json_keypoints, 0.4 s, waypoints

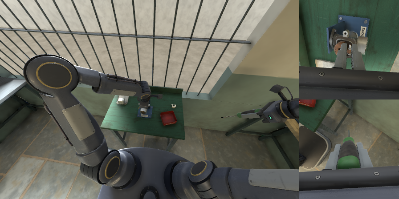R 368 -433 1093, 33 27 -91, 65 -76 0, 29. L 442 96 969, 31 1 -95, -95 -1 -31, 8. Base. Head 9 52. Camera 46 10 1535, 61 10 -79, 15 -99 0
{"right": {"points": [328.9, -465.6, 1201.9, 352.2, -414.6, 1093.1, 383.7, -451.9, 1093.3]}, "left": {"points": [404.5, 95.2, 1083.4, 428.2, 95.7, 965.0, 455.2, 96.0, 973.8]}, "base": [0.0, 0.0, 0.000], "head": [0.155, 0.907]}

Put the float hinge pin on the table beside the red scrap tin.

{"right": {"points": [328.7, -465.7, 1202.2, 355.2, -418.3, 1093.4, 380.3, -448.1, 1093.6]}, "left": {"points": [410.9, 97.2, 1052.1, 434.3, 97.3, 933.5, 462.0, 97.7, 942.5]}, "base": [-0.2, -0.2, 0.000]}
